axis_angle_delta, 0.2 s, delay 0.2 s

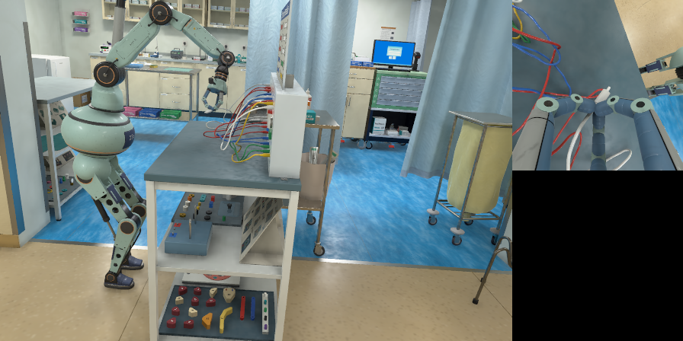R 468 -78 992, -21 -37 -91, -67 73 -15, 1, tips 0 -12 132, 5 1 129, -7 6 133. Base. Camera 667 -1878 1336, 2 94 -33, 100 1 7

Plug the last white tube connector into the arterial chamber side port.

position: 1.9 -0.1 2.0; rotation: -0.02 -0.57 -0.82 25.0; gripper: 0.0; thumb: 0.0 0.9 -0.6; index: -0.9 -0.4 -0.6; middle: 1.3 -0.9 -1.1
base: 0.0 0.0 0.0
